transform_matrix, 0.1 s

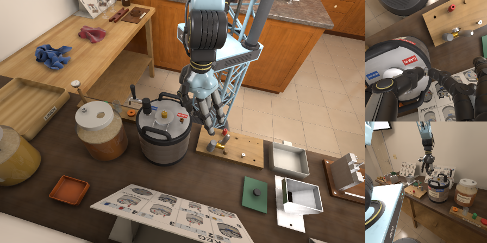R 398 435 277, 0 1 -100, -35 94 1, 6, tips 0 -16 176, 30 98 175, 0 14 178, -30 102 174. Base. Camera 665 782 763, -34 -51 -79, -88 47 7
matrix: -0.937 -0.349 -0.001 0.398 -0.349 0.937 0.006 0.435 -0.001 0.006 -1.000 0.277; gripper: 0.006; thumb: 0.000 -0.016 0.176; index: 0.030 0.098 0.175; middle: 0.000 0.014 0.178; ring: -0.030 0.102 0.174
base: 0.000 0.000 0.000

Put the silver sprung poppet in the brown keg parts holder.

matrix: -0.880 -0.474 -0.001 0.350 -0.474 0.880 0.006 0.453 -0.002 0.006 -1.000 0.277; gripper: 0.000; thumb: 0.000 -0.008 0.173; index: 0.030 0.098 0.176; middle: 0.000 0.002 0.174; ring: -0.030 0.109 0.169
